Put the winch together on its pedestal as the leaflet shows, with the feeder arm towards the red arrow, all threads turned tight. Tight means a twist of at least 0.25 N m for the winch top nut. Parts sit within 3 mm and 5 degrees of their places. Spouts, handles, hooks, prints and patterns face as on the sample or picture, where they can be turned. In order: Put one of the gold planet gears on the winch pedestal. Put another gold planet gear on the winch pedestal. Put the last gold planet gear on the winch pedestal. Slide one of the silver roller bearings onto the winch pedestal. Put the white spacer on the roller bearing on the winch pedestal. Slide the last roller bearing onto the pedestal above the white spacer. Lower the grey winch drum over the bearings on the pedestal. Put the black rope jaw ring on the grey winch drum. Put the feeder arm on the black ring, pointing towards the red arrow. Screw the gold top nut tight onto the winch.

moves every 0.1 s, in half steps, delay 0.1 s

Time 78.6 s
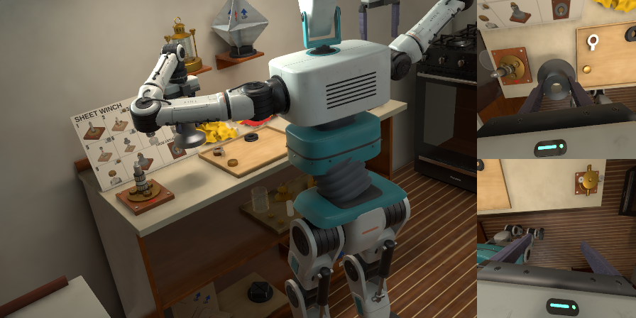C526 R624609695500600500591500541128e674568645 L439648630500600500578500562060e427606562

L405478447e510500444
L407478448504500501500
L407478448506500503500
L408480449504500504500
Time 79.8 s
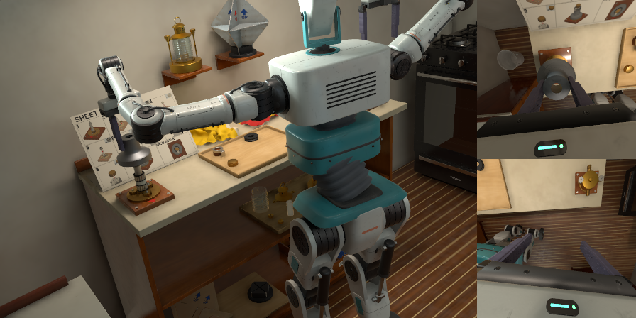C526 R624609695500600500591500541128e674568645 L397647606500600500578500562060e430607545

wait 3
L501496501
hold
L501496501
hold
hold
L500520500
L499544501
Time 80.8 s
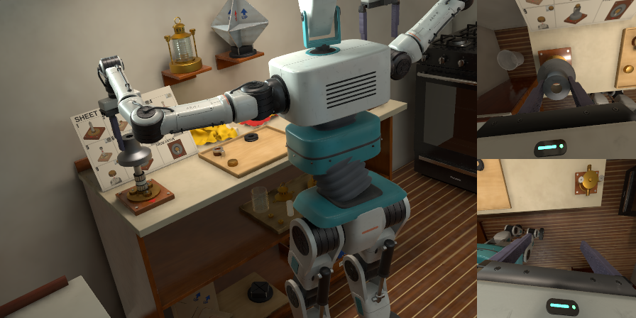C526 R624609695500600500591500541128e674568645 L397647607500600500578500562060e430607545

L499558499
L500560500
L501552499
L501542499
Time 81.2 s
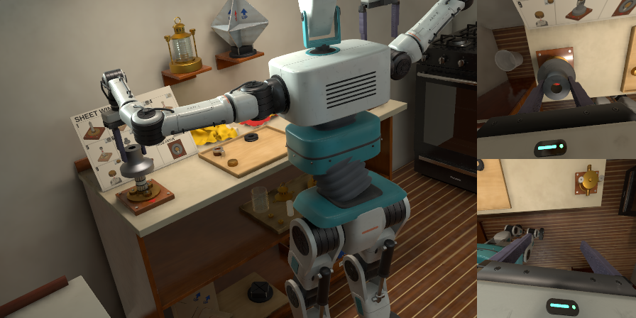C526 R624609695500600500591500541128e674568645 L396659607500600500578500562060e431608542

L500530500501500501500
L500524500
L500520500
L501520501
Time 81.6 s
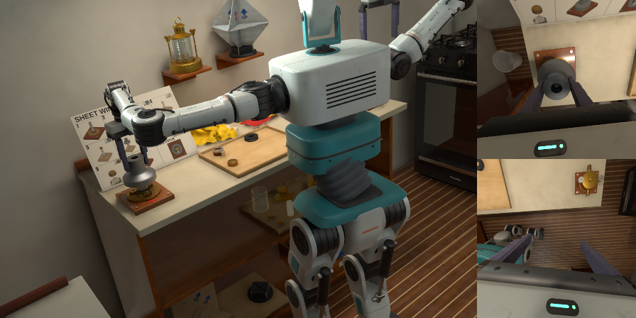C526 R624609695500600500591500541128e674568645 L396667607500600500578500562060e432608540

L501520501
L501522499
L501526499
L500528500
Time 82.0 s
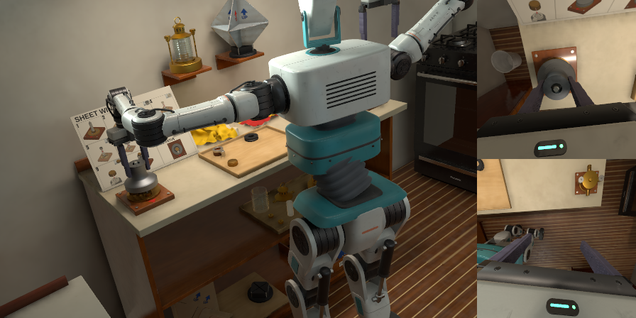C526 R624609695500600500591500541128e674568645 L397673607500600500578500562060e432608540

L500526500
L500518500
L500508500
hold
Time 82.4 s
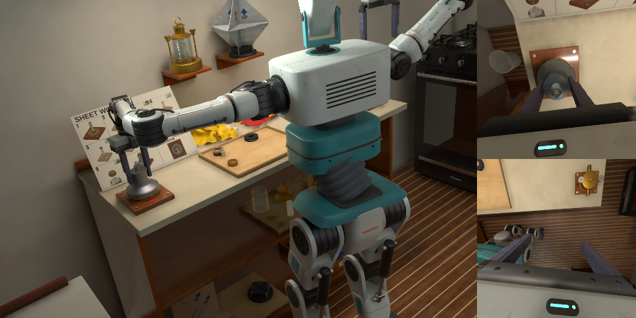C526 R624609695500600500591500541128e674568645 L396679607500600500578500562060e432608540

hold
L500502500500500500512
hold
hold
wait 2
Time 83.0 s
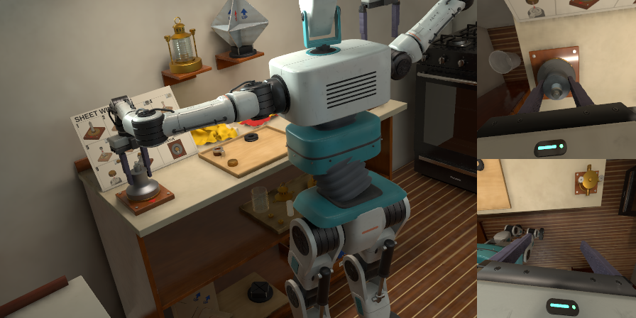C526 R624609694500600500591500541128e674568645 L396679607500600501578500562063e432608540

hold
L500486500
L500462500
L503436503
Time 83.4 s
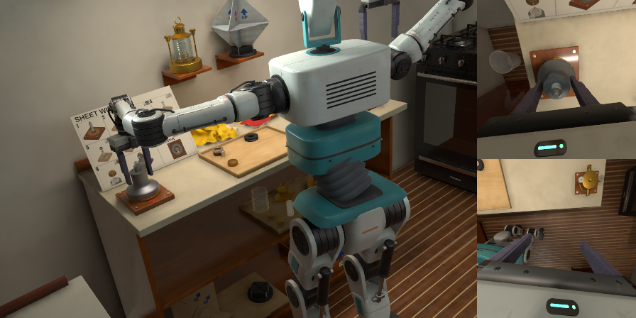C526 R624609695500600500591500541128e674568645 L396677607500600500578500562072e432608540

L506414505
L521410519
L539422538
L557446557499500499503
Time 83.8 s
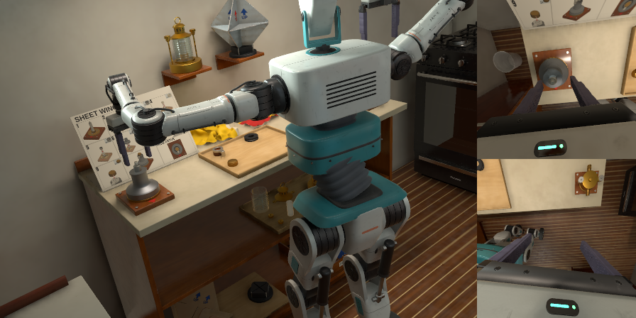C526 R624609694500600500591500541128e674568645 L400659610499600501578500562072e431608542

L567476569
Re500502500 L572500573e487496550
L572514573
L572518573
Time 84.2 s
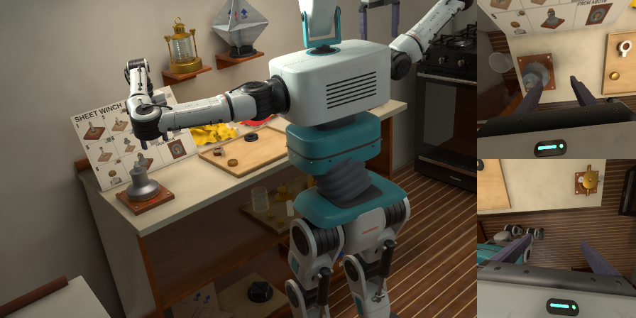C526 R624609694500600500591500541128e674568645 L416655626499600500578500562075e428607555

L574524573500502500500
L573524574
L572524573
L572522573
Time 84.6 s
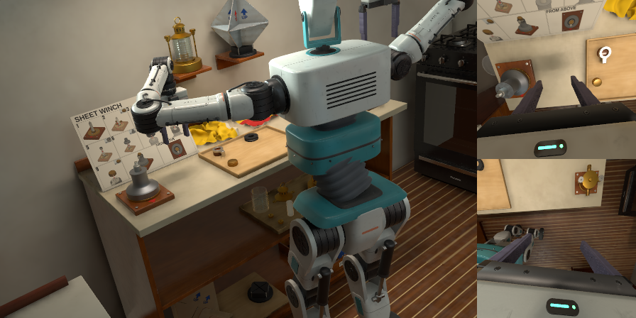C526 R624609695500600500591500541128e674568645 L430660641499600499579501562075e426608565

L573524571e504504576
L572524573e508500577
L572522573
L573522571
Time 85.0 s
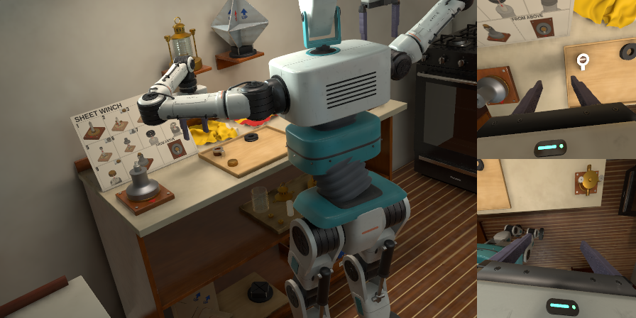C526 R624609695500600500591500541128e674568645 L448666658499600499579501562075e428609587

L572524573
L572522573
L572522573
L572524573e544504580
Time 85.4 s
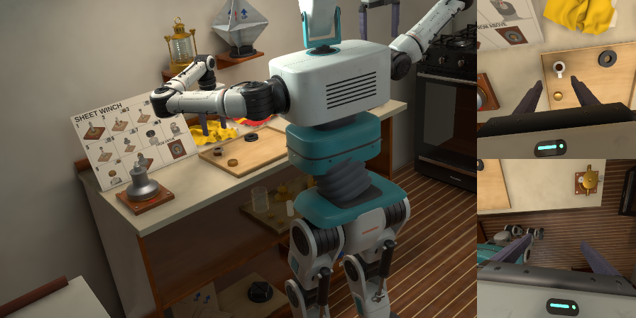C526 R624609695500600500591500541128e674568645 L462670672499600499579501562075e433611601

L572524573
L572522573
L573524571
L569524570
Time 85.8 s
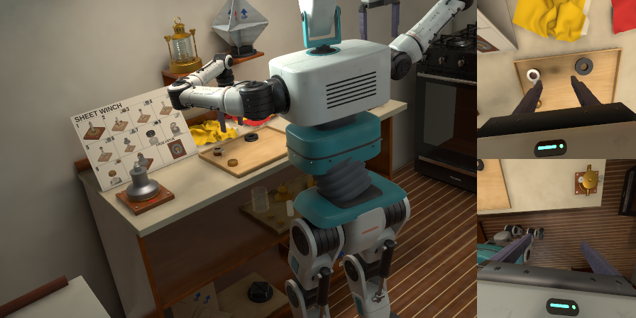C526 R624609695500600500591500541128e674568645 L478675688500600499579501562075e444613619

L564528566
L554536554
L537546539
L522540523
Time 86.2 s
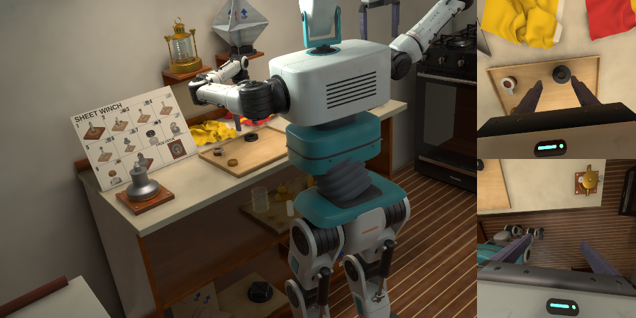C526 R624609695500600500591500541128e674568645 L491683701499600499579501562075e459616633

L508524510e509504505
L500510503
hold
L499502499
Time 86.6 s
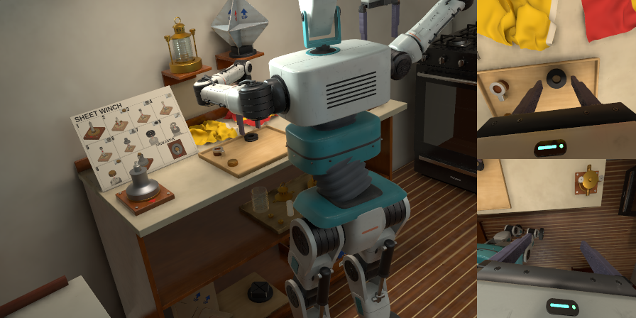C526 R624609694500600500591500541128e674568645 L493687704499600500579501562075e463618635

hold
hold
hold
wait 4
L500520500
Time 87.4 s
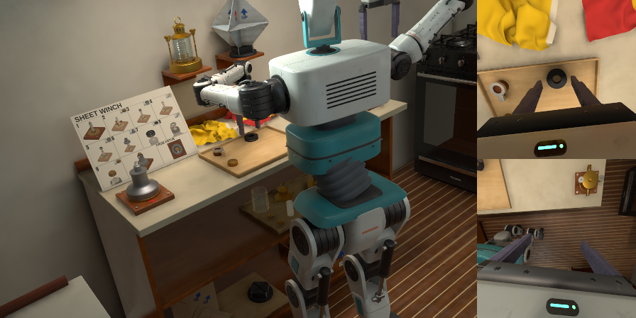C526 R624609695500600500591500541128e674568645 L493687703500600500579500561075e463618635

L500536500
L500538500
L500530500
L501518499
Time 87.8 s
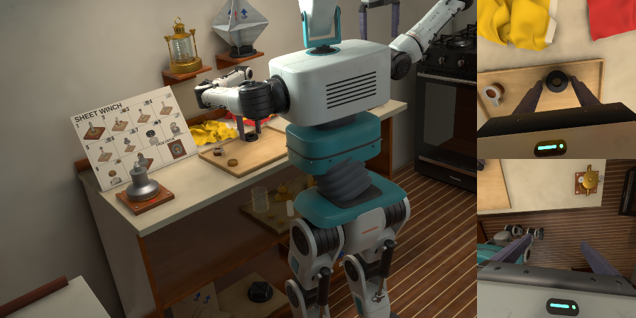C526 R624609695500600500591500541128e674568645 L493695703500600500579501561075e464622634

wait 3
L500500500500500500460
L500500500500500500460
L500500500500500500460
hold
hold
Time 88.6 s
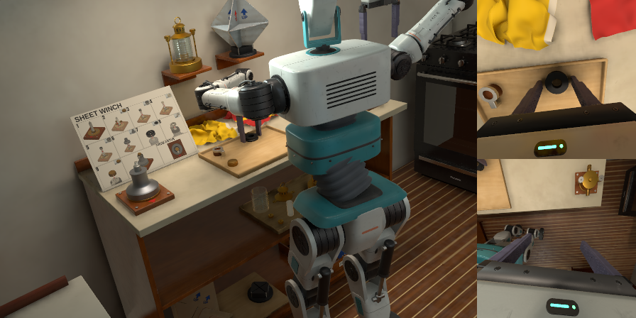C526 R624609695500600500591500541128e674568645 L493696703499600500579500561075e464622634

L500500500500500500460
L500500500500500500490
L500500500500500500490
L499486499500500500490
L499462499
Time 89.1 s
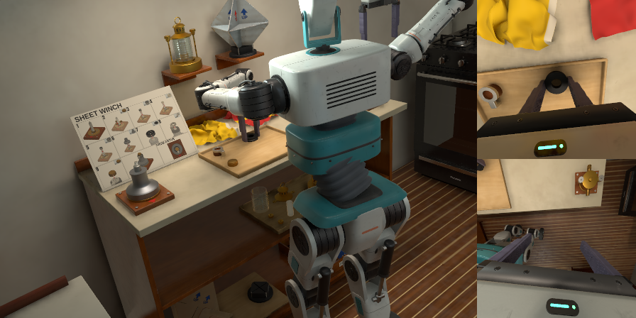C526 R624609695500600500591500541128e674568645 L493695703499600500579501561057e463622634

L490436491
L475420474
L458420460e447460466
L445434445499500499500e437468451
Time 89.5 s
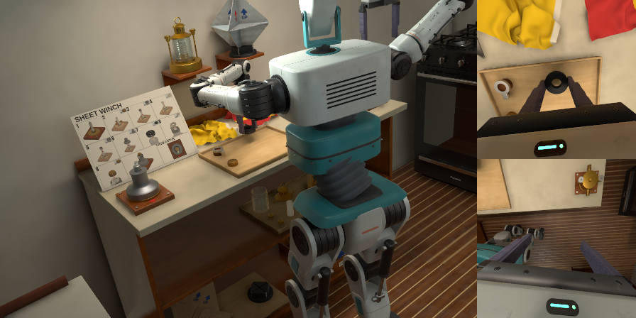C526 R624609695500600500591500541128e674568645 L490683701499600501579500561057e459617632

L436452434e432476438
L430466428
L426476424
L426480424
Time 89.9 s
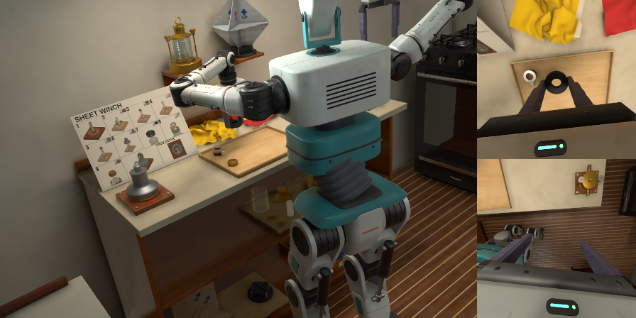C526 R624609694500600500591500541128e674568645 L475671685500600501579500561057e441611615

L426482424
L426482424
L427482426
L427482426e469488415
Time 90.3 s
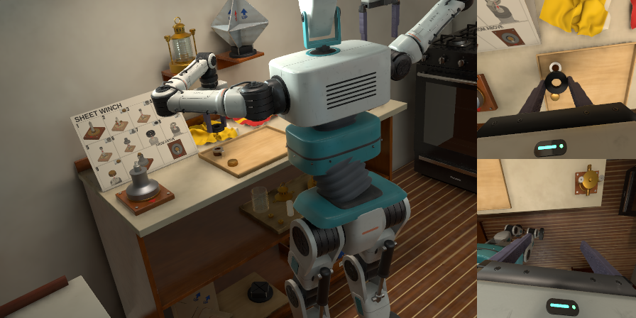C526 R624609695500600500591500541128e674568645 L458667669500600501579500561057e431611596

L426482424
L424482426
L426484427
L427482426
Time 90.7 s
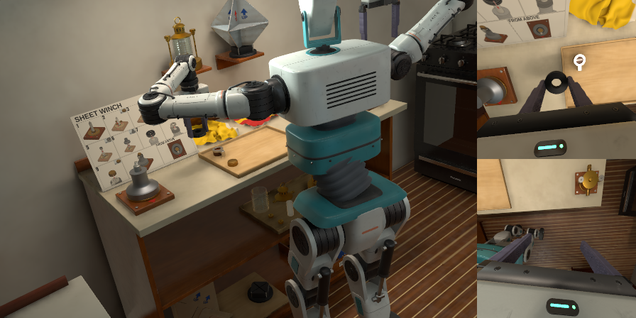C526 R624609694500600500591500541128e674568645 L442663652500600500579500561057e427609577

L426482424
L426482424
L427482426
L427482426
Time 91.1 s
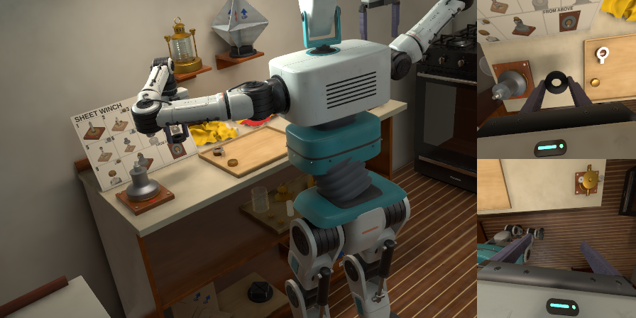C526 R624609694500600500591500541128e674568645 L427660638500600500579500561057e426608564

L426482427
L424480426
L427484426
L430488428
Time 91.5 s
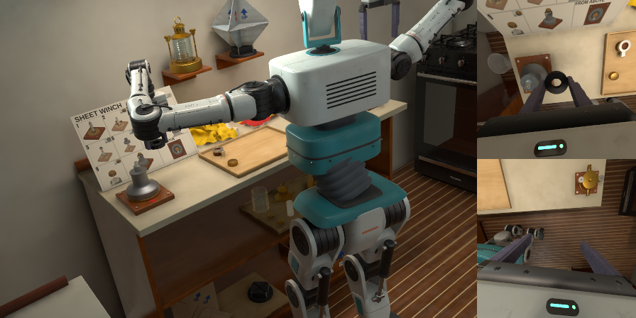C526 R624609695500600500591500541128e674568645 L409655619500600500579499561057e429608548

L439504439
L452524454
L470530470
L489520488
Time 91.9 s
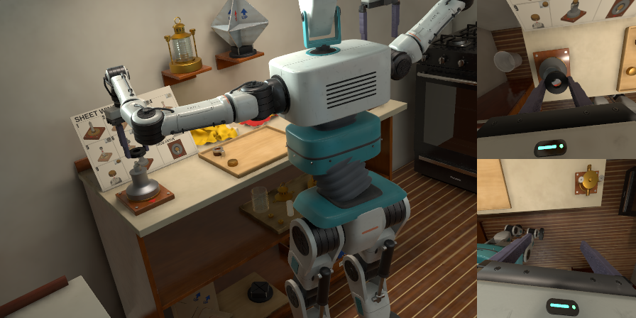C526 R624609694500600500591500541128e674568645 L397657607500600500579500561057e431608542

L499508499
hold
hold
hold
L501516501
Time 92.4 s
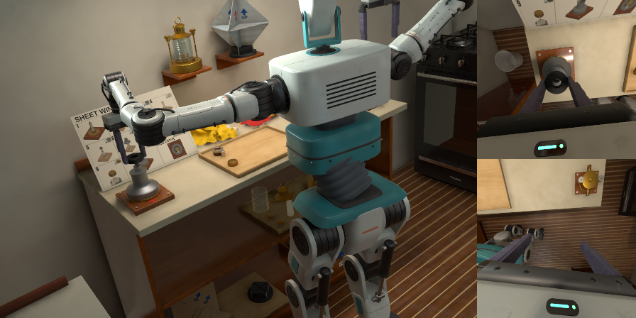C526 R624609695500600500591500541128e674568645 L396659606500600500579500561057e431608542

L501530501
L501532499
L501524499
L500520500
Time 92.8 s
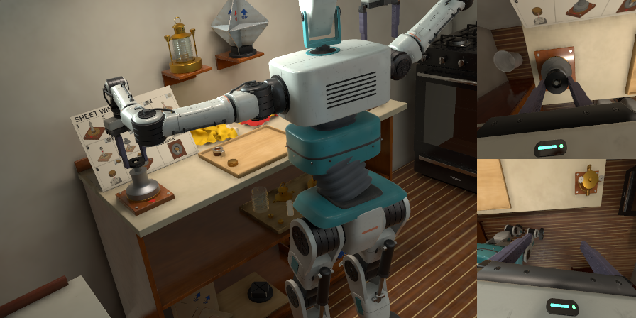C526 R624609695500600500591500541128e674568645 L397665606500600500579500561057e432608541

L500520500
L500518500
L500516500
hold
